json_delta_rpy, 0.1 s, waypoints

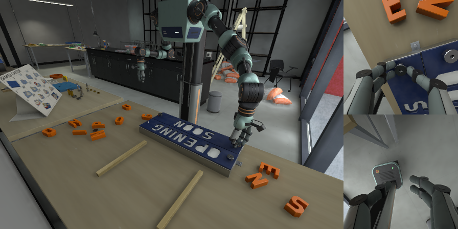R 240 -261 106, 0 0 -100, -17 -99 0, 38, tips 0 -28 145, 12 27 146, -12 27 146. L 309 721 65, -6 0 -100, 99 -11 -6, 23, tips 0 21 146, 12 -19 146, -12 -19 147. Base. Camera 879 957 479, -56 -69 -46, -78 62 3

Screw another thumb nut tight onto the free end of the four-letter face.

{"right": {"position": {"x": -0.2, "y": -0.1, "z": 0.6}, "rotation": {"roll": 0.1, "pitch": 0.0, "yaw": -0.3}, "thumb": {"thumb_x": 0.0, "thumb_y": 0.0, "thumb_z": 0.1}, "index": {"index_x": 0.0, "index_y": 0.0, "index_z": -0.1}, "middle": {"middle_x": 0.0, "middle_y": -0.6, "middle_z": -0.4}}, "left": {"position": {"x": -1.6, "y": 1.2, "z": -2.0}, "rotation": {"roll": 0.0, "pitch": 0.0, "yaw": 0.1}, "grip": 0.15, "thumb": {"thumb_x": 0.0, "thumb_y": 0.6, "thumb_z": -1.0}, "index": {"index_x": 0.0, "index_y": 4.5, "index_z": 0.0}, "middle": {"middle_x": 0.0, "middle_y": 5.0, "middle_z": 0.0}}, "base": {"forward": 0.2, "left": 0.3, "turn_left": 0.0}}
